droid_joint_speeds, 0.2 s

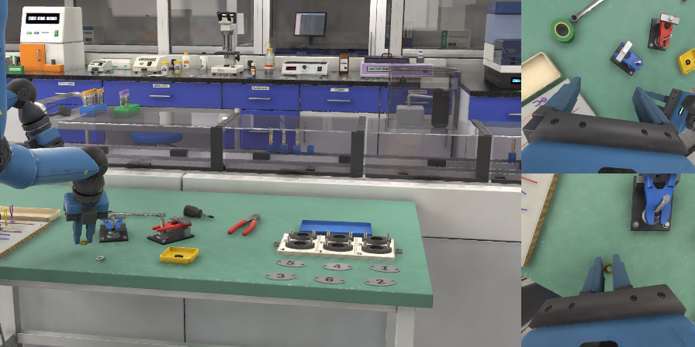R joints -20 -11 94 22 -68 125, 365 -28 42, 12 42 -90, 93 -36 -4, 19. L joints -15 -16 121 2 -82 -171, 405 121 169, 37 -14 -92, -12 -99 10, 94. Torso joints 761. Camera -504 -1473 572, 70 68 -22, 70 -71 1

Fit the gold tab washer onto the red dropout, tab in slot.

[0.01, 0.00, 0.04, 0.01, -0.06, -0.03, 0.89, 0.00, 0.00, 0.00, 0.00, 0.00, 0.00, 0.00, 0.000]
